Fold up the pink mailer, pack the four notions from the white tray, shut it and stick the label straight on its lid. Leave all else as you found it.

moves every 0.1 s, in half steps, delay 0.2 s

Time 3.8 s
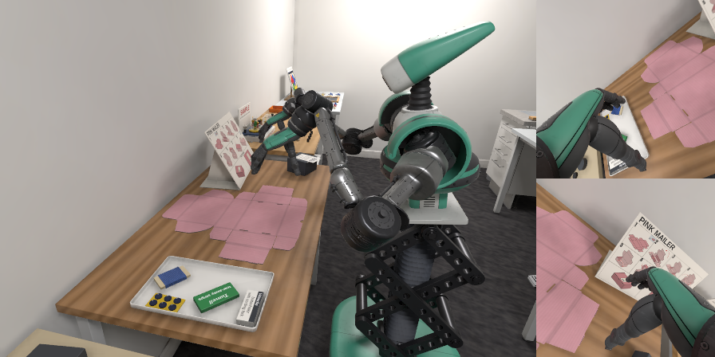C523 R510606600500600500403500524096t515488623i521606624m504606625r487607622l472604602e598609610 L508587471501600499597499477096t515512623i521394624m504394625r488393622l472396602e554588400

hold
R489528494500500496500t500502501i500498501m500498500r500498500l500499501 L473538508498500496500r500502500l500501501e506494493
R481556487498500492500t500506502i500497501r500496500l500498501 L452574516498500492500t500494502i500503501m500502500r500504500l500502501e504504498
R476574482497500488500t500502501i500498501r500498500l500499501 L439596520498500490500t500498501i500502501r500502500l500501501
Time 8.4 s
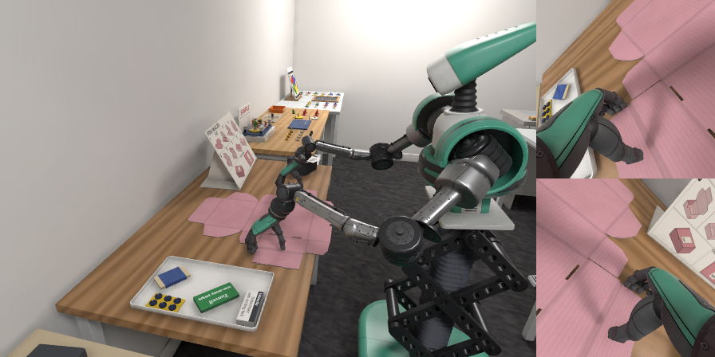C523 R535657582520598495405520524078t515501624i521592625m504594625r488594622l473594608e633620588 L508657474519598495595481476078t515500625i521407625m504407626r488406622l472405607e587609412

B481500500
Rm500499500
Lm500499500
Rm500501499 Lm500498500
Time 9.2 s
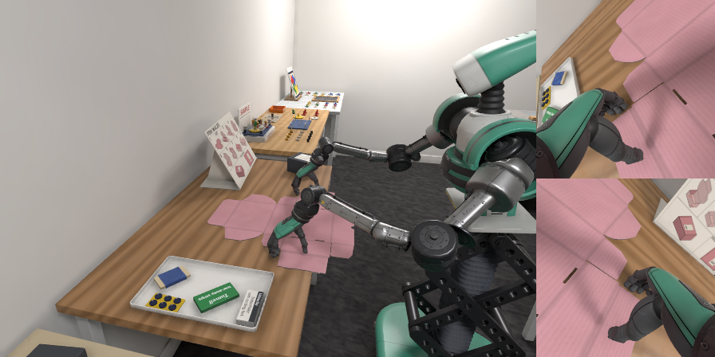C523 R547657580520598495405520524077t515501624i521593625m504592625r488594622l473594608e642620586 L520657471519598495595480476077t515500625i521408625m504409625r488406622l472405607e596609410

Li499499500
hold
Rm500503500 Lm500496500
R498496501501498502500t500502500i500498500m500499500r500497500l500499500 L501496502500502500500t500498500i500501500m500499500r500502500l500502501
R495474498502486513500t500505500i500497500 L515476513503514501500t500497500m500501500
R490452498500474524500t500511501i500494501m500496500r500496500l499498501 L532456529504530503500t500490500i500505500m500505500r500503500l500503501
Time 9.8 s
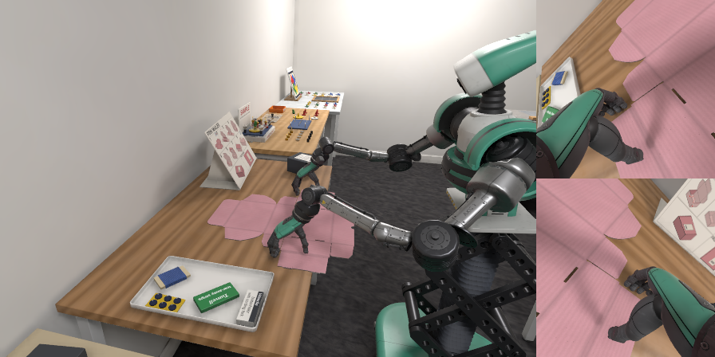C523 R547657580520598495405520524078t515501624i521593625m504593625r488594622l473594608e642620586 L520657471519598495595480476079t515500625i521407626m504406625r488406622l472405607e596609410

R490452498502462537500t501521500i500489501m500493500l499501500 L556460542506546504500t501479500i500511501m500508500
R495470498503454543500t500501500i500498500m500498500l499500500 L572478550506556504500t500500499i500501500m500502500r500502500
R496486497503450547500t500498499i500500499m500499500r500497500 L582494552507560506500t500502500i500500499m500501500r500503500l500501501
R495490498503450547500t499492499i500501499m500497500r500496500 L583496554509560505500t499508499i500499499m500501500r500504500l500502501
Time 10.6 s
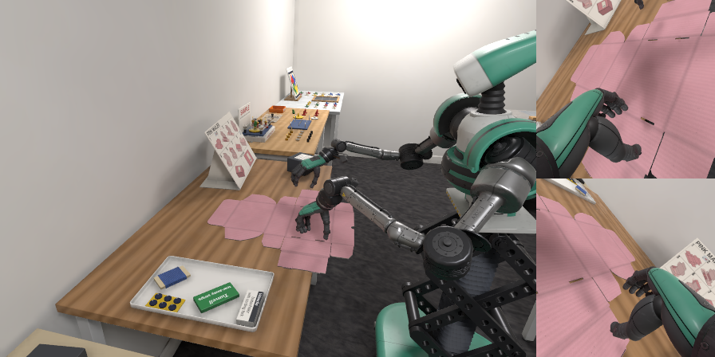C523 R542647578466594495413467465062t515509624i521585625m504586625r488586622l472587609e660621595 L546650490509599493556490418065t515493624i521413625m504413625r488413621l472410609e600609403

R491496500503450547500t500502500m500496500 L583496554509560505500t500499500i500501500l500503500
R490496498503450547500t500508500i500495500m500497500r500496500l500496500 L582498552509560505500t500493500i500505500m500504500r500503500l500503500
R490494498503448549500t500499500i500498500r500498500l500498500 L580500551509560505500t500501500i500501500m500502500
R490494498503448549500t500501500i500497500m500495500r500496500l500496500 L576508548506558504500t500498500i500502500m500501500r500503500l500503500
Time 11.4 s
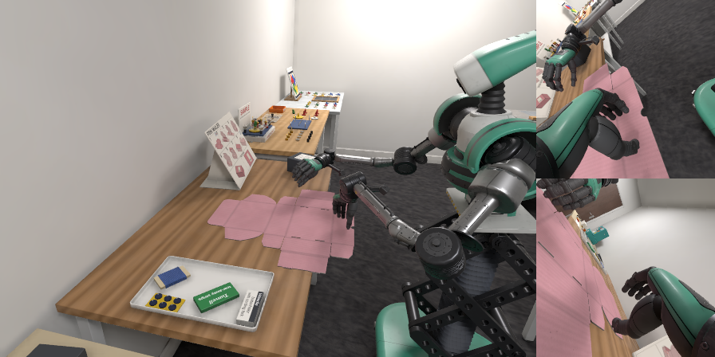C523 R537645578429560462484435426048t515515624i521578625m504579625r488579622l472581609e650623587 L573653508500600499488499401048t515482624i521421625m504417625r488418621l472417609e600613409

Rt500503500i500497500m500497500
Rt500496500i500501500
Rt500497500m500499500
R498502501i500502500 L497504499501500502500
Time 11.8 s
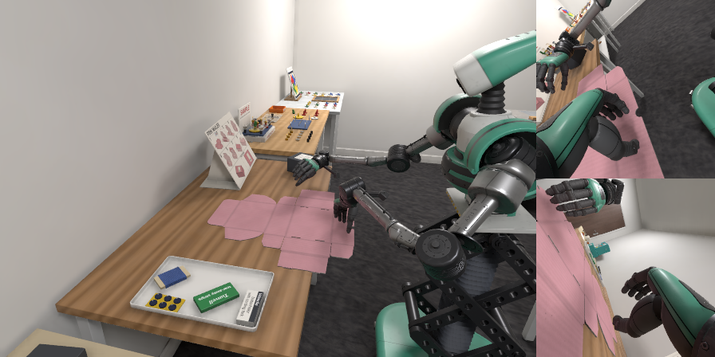C523 R536644577428554456497435424043t515519624i521576625m504578625r488578622l472581609e642620586 L574656508500600500486500401052t515486624i521420625m504419625r488418621l472417609e601615409

R497504499 L492514497502500504500
R496504500 L493522494503500512500
R496504500 L498526496506500522500
R496504500 L505526497507500530500
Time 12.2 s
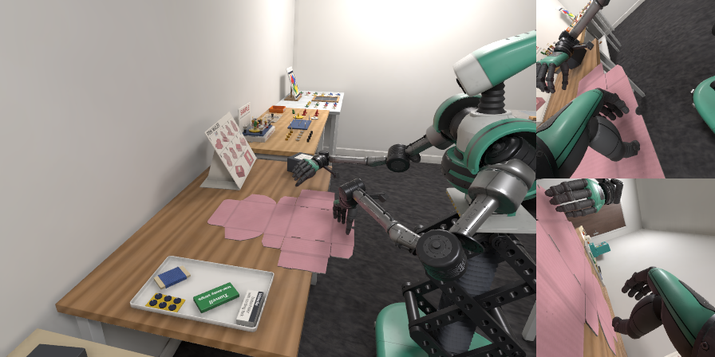C523 R536645577428554457497435424046t515516624i521578625m504578625r488578622l472581609e642620585 L572659508497600501486500401052t515487624i521420625m504419625r488418621l472417609e602615409

R495506498 L508526498507500534500
R488510494 L505520497507500528500
R479516488 L502510499
R469522481
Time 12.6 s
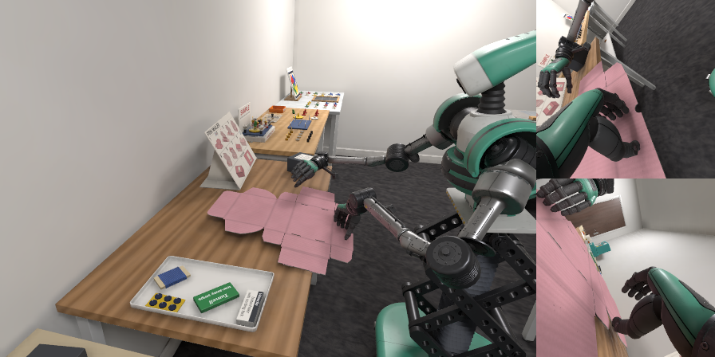C523 R535646577428554456497435424046t515516624i521578625m504578625r488578622l472581609e640619585 L573663508478597505485501401053t515487624i521420625m504419625r488418621l472417609e606616405

R464526480
R472520482 Lt500499501
R487510491
hold
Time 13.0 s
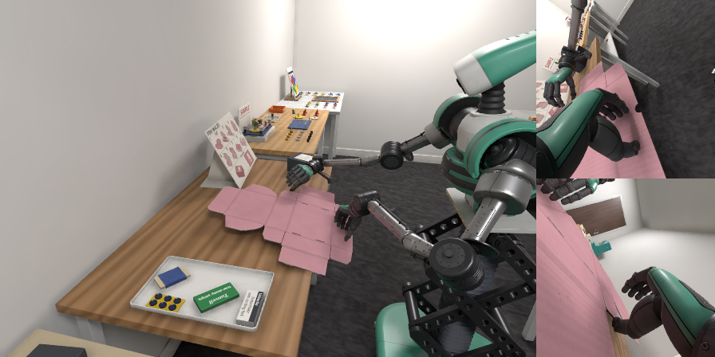C523 R528650574428554456497435424047t515516624i521578625m504578625r488578622l472581609e632615582 L572664508475597506485502401053t515487624i521420625m504419625r488418621l472417609e607617403

Lt499500500
Ri500495500m500495500r500495500l500495500
hold
Ri500495500m500495500r500495500l500495500
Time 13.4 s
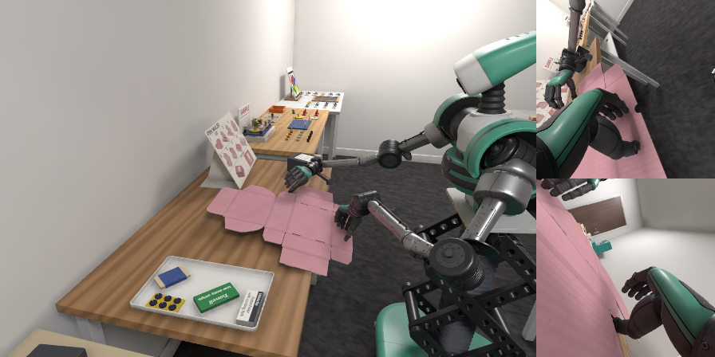C523 R528651573428554456497435424047t515516624i521578625m504578625r488578622l472580609e630613581 L572664508475597506485502401052t515487625i521420625m504419625r488418621l472417609e607617403

Ri500495500m500495500r500495500l500495500
Ri500495500m500495500r500495500l500495500 Lt499500499
Ri500495500m500495500r500495500l500495500
Ri500495500m500495500r500495500l500495500
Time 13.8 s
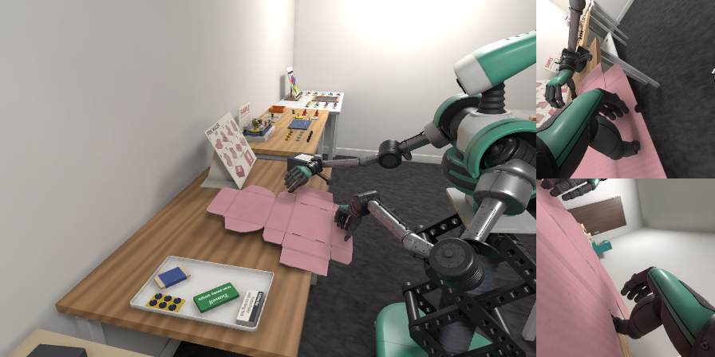C523 R528651573428554456497435424040t515516624i521571625m504571625r488571622l472573609e630613581 L572664508475597506485502401052t515487625i521420625m504419625r488418621l472417609e607617403

Ri500495500m500495500r500495500l500495500
Ri500495500m500495500r500495500l500495500
Ri500495500m500495500r500495500l500495500
Ri500495500m500495500r500495500l500495500
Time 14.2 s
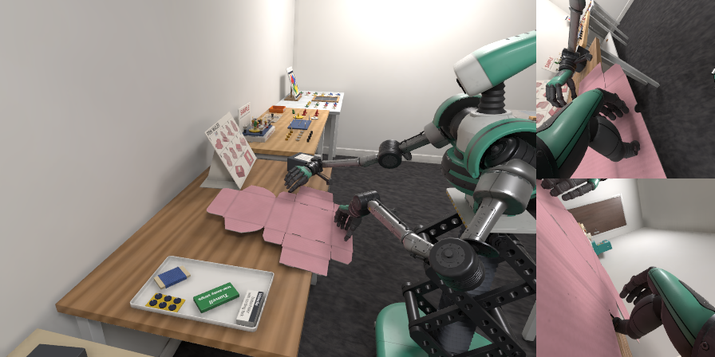C523 R528651573428554456497435424034t515516624i521564625m504564625r488565622l472567609e630613581 L572664508475597506485502401053t515487624i521420625m504419625r488418621l472417609e607617403

Ri500495500m500495500r500495500l500495500
Ri500495500m500495500r500495500l500495500
Ri500495500m500495500r500495500l500495500 Lt499499501
Ri500495500m500495500r500495500l501495500
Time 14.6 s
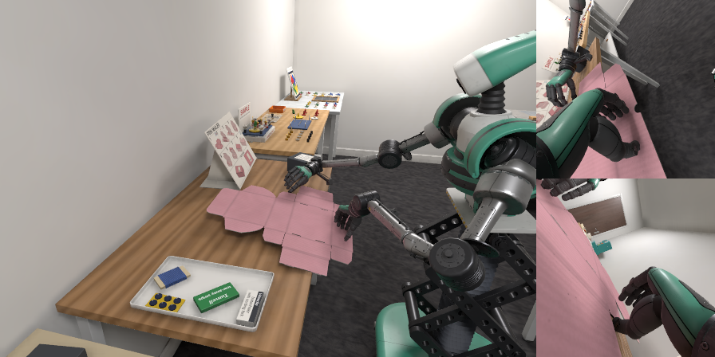C523 R528651573428554456497435424027t515516624i521558626m504558625r488558622l472560609e630613581 L572664508475597506485502401053t515487624i521420625m504419625r488418621l472417609e607617403

Ri500494500m500495500r500495500l501495500
Rt500509500i500497499m500499500r500496500l500496500
Rt501520497i499492497m501497498
Rt502523496i499492496m501496498r500495500l500495500
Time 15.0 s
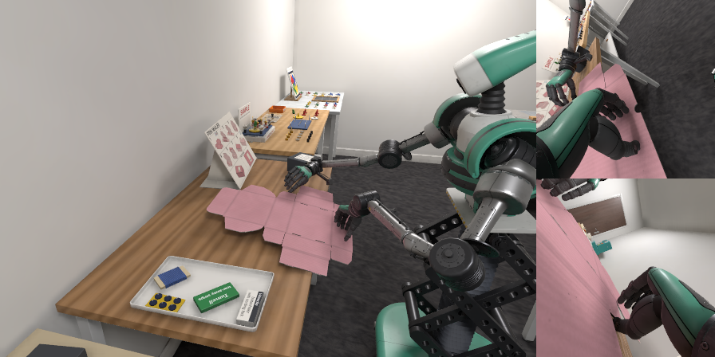C523 R528651573428554456497435424020t515517624i521552626m504552625r488552622l473554609e630613581 L572664508475597506485502401052t515487625i521420625m504419625r488418622l472417609e607617403

Rt501511498i500497499m500498499
Rt500501501i501499501m500498501r500496500
Rt500496502i501502502m500500501r500502500l500503500 Lt500499499
Rt500502500i500498500m500498500
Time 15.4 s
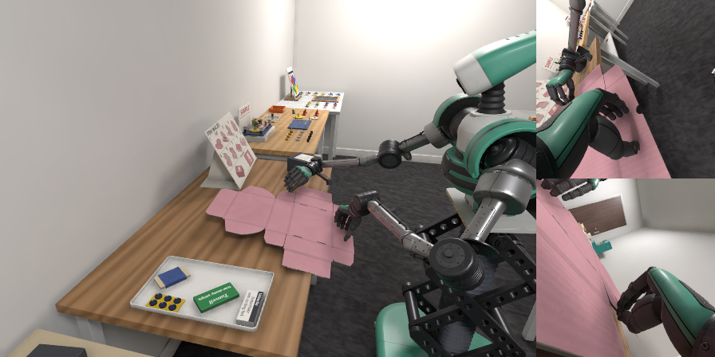C523 R528651573428554456497435424000t515534622i521547624m504550624r488548622l472549609e630613581 L572664508475597506485502401052t514486625i521420625m504419625r488418621l472417609e607617403

Rt500502502i500503501m500501501l500503500 Lt500500499
Rt500504501
Rt500503501
Rt500506500 Lt501500500
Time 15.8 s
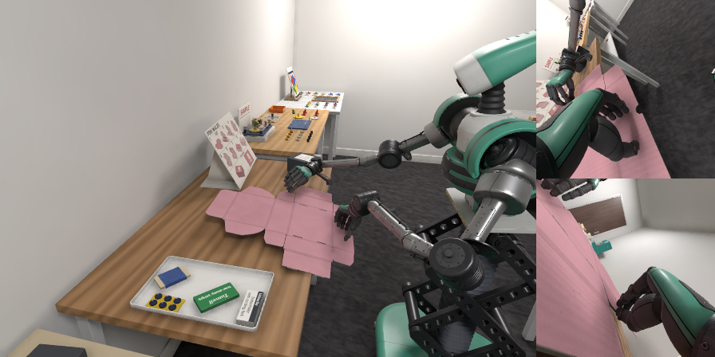C523 R528651573428554456497435424000t515534624i521548625m504550625r488551622l472553609e630613581 L572664508475597506485502401052t514487624i521420625m504419625r488418621l472417609e607617403

Rt500508498i500496499m500498499r500497500l500497500
Rt501508498r500496500l500496500
Lt500499501
R497504499499500494500t501502499i499498499 L500494500498500492500
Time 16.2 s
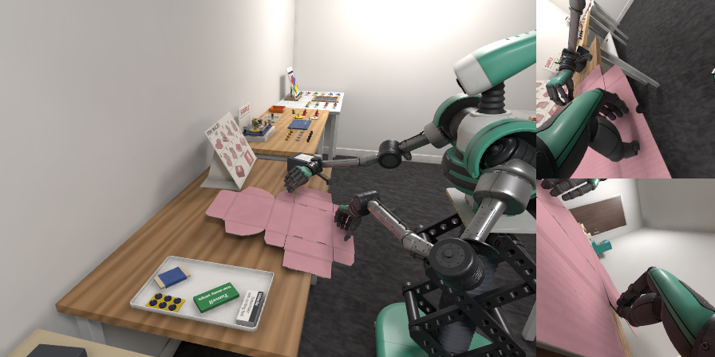C523 R528651573428554456497435424000t515539624i521548625m504549625r488549622l472551609e630613581 L572664508475597506485502401053t515487624i521420625m504419625r488418621l472417609e607617403

R493510499498502481500 L498484501495500480500
R488516497498502472500t501503499i499497499m500499500 L492474502492500469500
R488520497499500470500i500499500m500501500r500504500l500504500 L492472502492500464500
R490514498500500476500 L483464506493500470500i500501500m500501500r500501500
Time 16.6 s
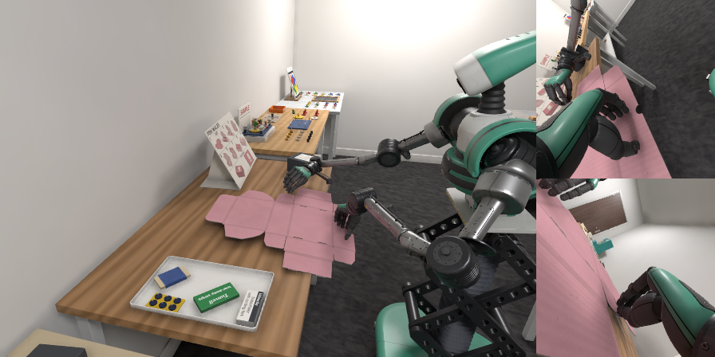C523 R527653573434561456489434425000t515538624i521549625m504548625r488547622l472549609e627611580 L572661508487599503485501401052t515486625i521420625m504419625r488418621l472417609e604616406

R497506499500500487500 L468450511
L443450520t500498499r500502500l500502500
L423468528498500501500t500493499i500503500m500501500
L407490533496500500500t500499500i500501500r500503500l500503500e457478567
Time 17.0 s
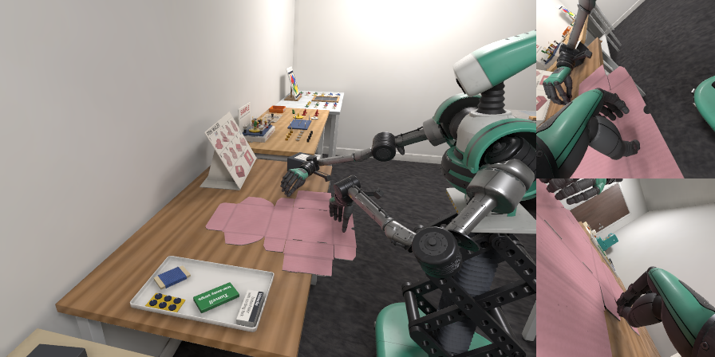C523 R526656572441568456482436425000t515539624i521549625m504549625r488551622l472553609e622605579 L568654509500600500486500401051t515486625i521421625m504420625r488419622l472417609e599614411

R498500501 L401496534t500493500i500504500m500503500
L406504531496500502500t500501500i500502500m500502500l500502500
L422516526t500497500m500501500r500502500
L447528519t500503500m500501500
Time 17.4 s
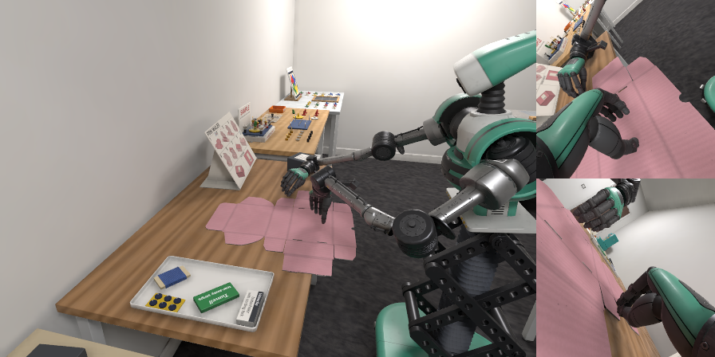C523 R525656572441568456482436425000t515539624i521549625m504549625r488551622l472553609e621603579 L547651516501600497485497401042t515480624i521424625m504422625r488422622l472421609e589609427

L476536509t500502500
L495536503m500501500
L502530499
L502518499
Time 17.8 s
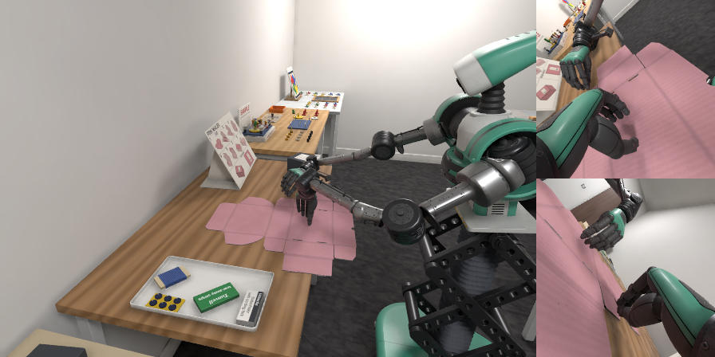C523 R526656572441568456482436425000t515539624i521549625m504549625r488551622l472553609e621603579 L540657519500600496485497401044t515482624i521424625m504423625r488424622l472421609e588608434

L501512497498500501500
hold
Li501498500
Li501498501
hold
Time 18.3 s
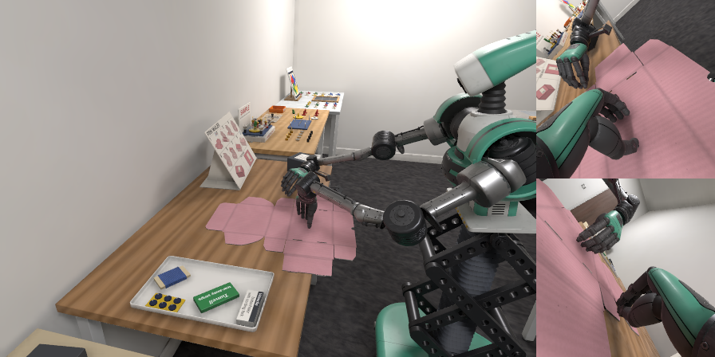C523 R526656572441567456482436425000t515539624i521549625m504549625r488551622l472553609e621603579 L540659519500600498485498401043t515483624i521425625m504424625r488424622l472421609e589609435

L501516497m499499501
L501522497i500497501
L501528497
L500532496
Li500495501m500498501
L501532493i500494501m500497501
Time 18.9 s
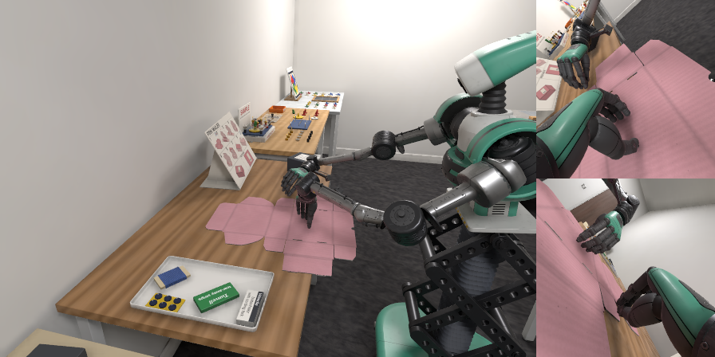C523 R526655572441567456483436425000t515539624i521549625m504549625r488551622l472553609e621603579 L540659519500600499485499401042t515483624i521427625m504425625r488424622l472421609e589609435

Li500493501
Lm500496501
Li500492501
R488494488506496495500 L500534496
R473480466521486488500 L500538496i500492502
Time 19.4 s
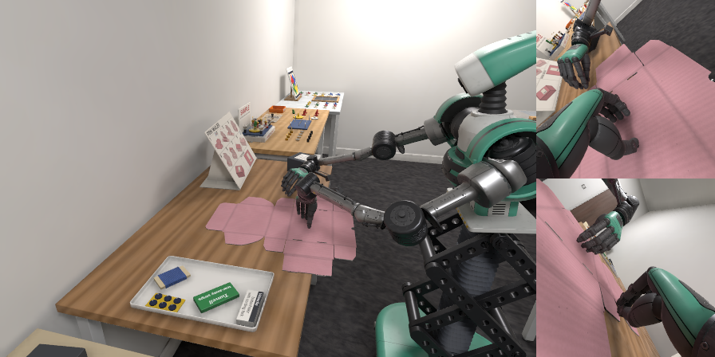C523 R526656572441567456483436425000t515539624i521549625m504549625r488551622l472553609e621603579 L540659519499600499485499401042t515482624i521426625m504425625r488424622l472421609e589609435

R467472458532482483500 Li500491502m500496502
R472472465533486480500 L501540493m500495502
R485482474529492482500 Li500490502
R489482472531494481500 L502540495t499500501i500489502
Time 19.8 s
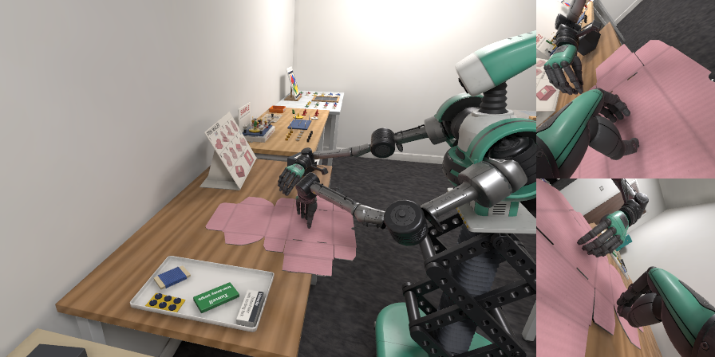C523 R522652566451578462485449415000t515539624i521549625m504549625r488551622l472553609e618600577 L540659519499600499485499401042t515483624i521427625m504425625r488424622l472421609e589609435

R486482467536496478500 Li500489501
R482482458541496478500 Li500488501
R482490453542496478500
R488494457543500479500 Li500487501m499496501
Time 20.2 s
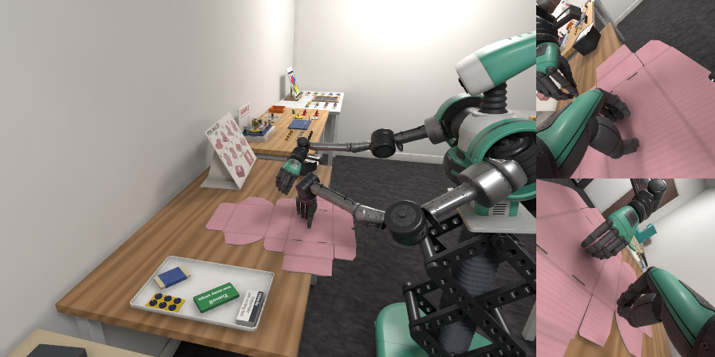C523 R521648560464591480483473405000t515539624i521549625m504549625r488551622l472553609e619601577 L540659519499600499485499401042t515482625i521426625m504424625r488424622l472421609e589609435

R498496468545504483500e489482496 Lt499501500
R509494482541506487500e502494513 Li500487501
R520490491528510489500 Lt499502500i500486501
R532492493514512493500
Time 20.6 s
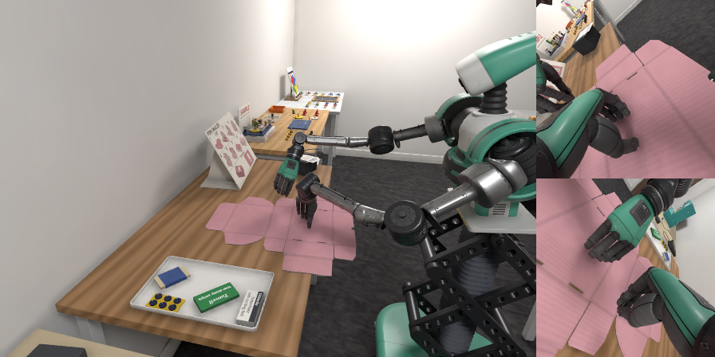C523 R522646552477596513481509402000t515539624i521549625m504549625r488551622l472553609e615596575 L540659519499600499485499401042t515481625i521426625m504423625r488424622l472421609e589609435

R538496495501512497500 Lm500497501
R542504495494512501500 Li500485500
R542510495489512501500 Lt499503500
R541516494489512501500
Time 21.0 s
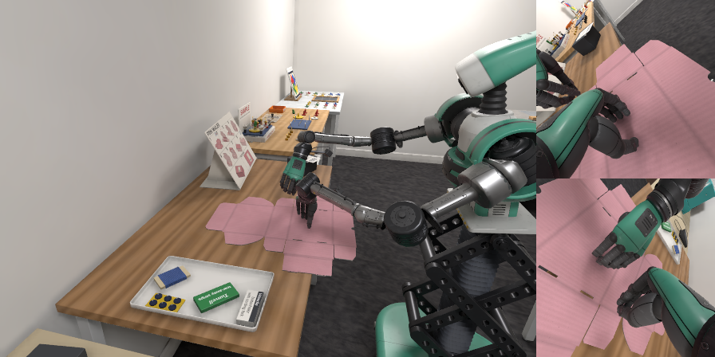C523 R530644550481596520473514405000t515539624i521549625m504549625r488551622l472553609e622601583 L540659519499600499485499401042t515482625i521426625m504423625r488424622l472421609e589610435

R539520493489512501500 Li500485501
R535526490487514502500
R531532490486516502500 Lt499503500i500484501m500498502
R523530493488514503500
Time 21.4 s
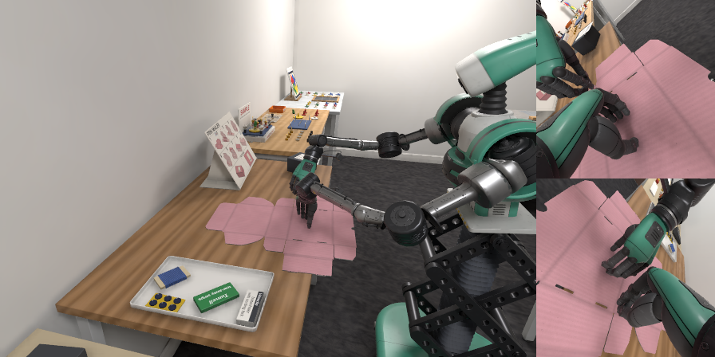C523 R539647548480597515464507407000t515539624i521549625m504549625r488551622l472553609e631608589 L540659519499600499485499401043t515482624i521425625m504423625r488424622l472421609e589610435

R508518498492508502500
R498506501 Lt499504500
Li500483501
hold
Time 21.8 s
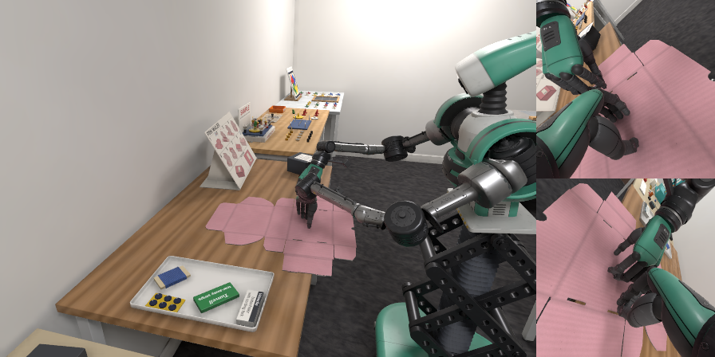C523 R542650547479597510458501409000t515539624i521549625m504549625r488551622l472553609e637611591 L540659519499600499485499401043t515482624i521425625m504423625r488424622l472421609e589610435

L500542496t499503501
R495504503
R494504510501508497500i500500499m500501500r500501500
R490502520499522494500t500501500i500505501m500503500r500503500l500503500 Li500483501
